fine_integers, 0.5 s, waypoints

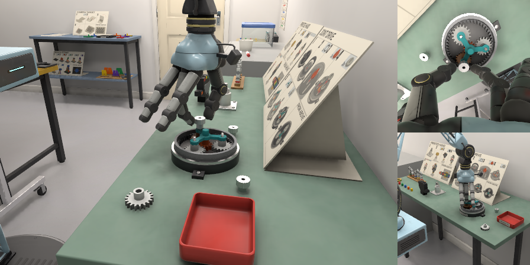R 633 79 92, -1 0 -100, -69 -73 1, 32, tips 0 -29 176, 30 124 157, 0 26 178, -30 125 157. Camera 681 -533 313, -7 91 -40, 100 8 1
63299,7946,9163,29143,-11626,-63,3186,0,-2889,17594,3034,12445,15725,0,2627,17810,-3034,12500,15651

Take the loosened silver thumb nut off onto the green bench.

63346,7997,8923,27184,-15595,-2,3199,0,-2923,17586,3034,12437,15733,0,2671,17814,-3034,12505,15645
